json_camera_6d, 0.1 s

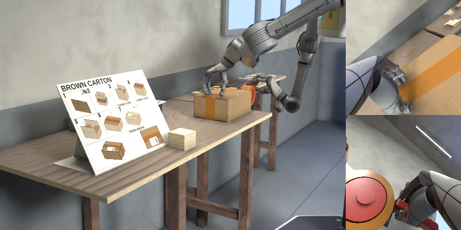R 434 -167 2320, -83 -12 54, -14 -89 -42, 17, tips 15 30 135, 25 62 134, 7 63 135, -11 64 130. L 194 -103 1973, -1 97 24, 83 14 -54, 46, tips 14 -20 134, 25 -82 135, 7 -82 135, -12 -83 131. Base. Camera 485, 0 -97 -24
{"right": {"position": [0.434, -0.167, 2.320], "rotation": [-0.534, 0.429, -0.729, -0.139, -0.895, -0.424], "gripper": 0.017, "thumb": [0.015, 0.030, 0.135], "index": [0.025, 0.062, 0.134], "middle": [0.007, 0.063, 0.135], "ring": [-0.011, 0.064, 0.130]}, "left": {"position": [0.194, -0.103, 1.973], "rotation": [0.558, -0.199, 0.806, 0.830, 0.140, -0.540], "gripper": 0.046, "thumb": [0.014, -0.020, 0.134], "index": [0.025, -0.082, 0.135], "middle": [0.007, -0.082, 0.135], "ring": [-0.012, -0.083, 0.131]}, "base": [0.000, 0.000, 0.000]}

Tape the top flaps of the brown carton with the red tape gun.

{"right": {"position": [0.428, -0.150, 2.319], "rotation": [-0.545, 0.349, -0.763, -0.089, -0.928, -0.361], "gripper": 0.002, "thumb": [0.011, 0.061, 0.124], "index": [0.024, 0.053, 0.130], "middle": [0.006, 0.055, 0.130], "ring": [-0.011, 0.059, 0.128]}, "left": {"position": [0.194, -0.097, 1.974], "rotation": [0.557, -0.199, 0.807, 0.831, 0.147, -0.537], "gripper": 0.049, "thumb": [0.014, -0.017, 0.134], "index": [0.025, -0.082, 0.136], "middle": [0.007, -0.082, 0.135], "ring": [-0.012, -0.083, 0.131]}, "base": [0.000, 0.000, 0.000]}
